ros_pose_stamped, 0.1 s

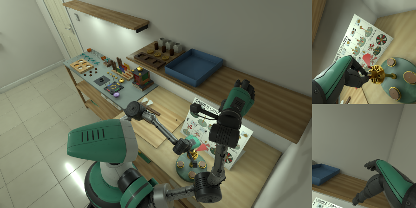R 465 -303 676, 63 44 -64, 73 -5 68, 96, tips 15 -12 123, 21 106 124, 4 106 125, -13 107 122, -28 104 102. L 442 -170 198, 10 31 -95, -98 19 -4, 0, tips 15 -38 125, 16 -53 126, 6 -44 66, -10 -41 59, -22 -41 53. Base. Camera -23 -514 1133, 43 58 -70, 75 -66 -9
right_pose: {position: {x: 0.4651, y: -0.3032, z: 0.6761}, orientation: {x: 0.594, y: 0.683, z: 0.412, w: 0.101}}
right_gripper: {position: 0.0960}
right_thumb: {thumb_x: 0.0150, thumb_y: -0.0120, thumb_z: 0.1231}
right_index: {index_x: 0.0211, index_y: 0.1057, index_z: 0.1242}
right_middle: {middle_x: 0.0040, middle_y: 0.1064, middle_z: 0.1253}
right_ring: {ring_x: -0.0125, ring_y: 0.1067, ring_z: 0.1216}
right_little: {little_x: -0.0282, little_y: 0.1044, little_z: 0.1022}
left_pose: {position: {x: 0.4422, y: -0.1698, z: 0.1981}, orientation: {x: -0.631, y: 0.758, z: 0.088, w: 0.137}}
left_gripper: {position: 0.0000}
left_thumb: {thumb_x: 0.0154, thumb_y: -0.0379, thumb_z: 0.1246}
left_index: {index_x: 0.0164, index_y: -0.0527, index_z: 0.1259}
left_middle: {middle_x: 0.0065, middle_y: -0.0439, middle_z: 0.0664}
left_ring: {ring_x: -0.0096, ring_y: -0.0414, ring_z: 0.0594}
left_little: {little_x: -0.0217, little_y: -0.0405, little_z: 0.0533}
base: {forward: 0.0000, left: 0.0000, turn_left: 0.000}

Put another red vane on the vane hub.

right_pose: {position: {x: 0.4650, y: -0.3029, z: 0.6762}, orientation: {x: 0.594, y: 0.683, z: 0.412, w: 0.102}}
right_index: {index_x: 0.0211, index_y: 0.1056, index_z: 0.1243}
right_middle: {middle_x: 0.0039, middle_y: 0.1063, middle_z: 0.1253}
right_ring: {ring_x: -0.0126, ring_y: 0.1067, ring_z: 0.1216}
left_pose: {position: {x: 0.4423, y: -0.1684, z: 0.1946}, orientation: {x: -0.637, y: 0.756, z: 0.076, w: 0.134}}
left_thumb: {thumb_x: 0.0168, thumb_y: -0.0452, thumb_z: 0.1225}
left_index: {index_x: 0.0166, index_y: -0.0496, index_z: 0.1238}
left_middle: {middle_x: 0.0065, middle_y: -0.0439, middle_z: 0.0663}
left_ring: {ring_x: -0.0097, ring_y: -0.0410, ring_z: 0.0600}
left_little: {little_x: -0.0214, little_y: -0.0406, little_z: 0.0536}
base: {forward: 0.0001, left: 0.0001, turn_left: 0.000}
